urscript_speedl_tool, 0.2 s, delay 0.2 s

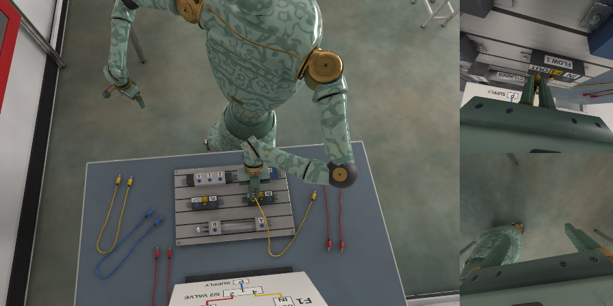R -436 1128 670, 0 100 0, -83 0 56, 110. L 110 1034 195, 6 76 -64, 100 0 9, 12. Base. Camera 1904, 2 94 34, 100 -2 0

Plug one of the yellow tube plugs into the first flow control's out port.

speedl(in_tool([0.000, 0.000, 0.000, 0.00, 0.00, 0.00]), a=5) # right
rq_move(0) # right
speedl(in_tool([0.017, -0.002, 0.018, 0.00, 0.00, 0.00]), a=5) # left
rq_move(255) # left
set_base([0.000, 0.000, 0.00])
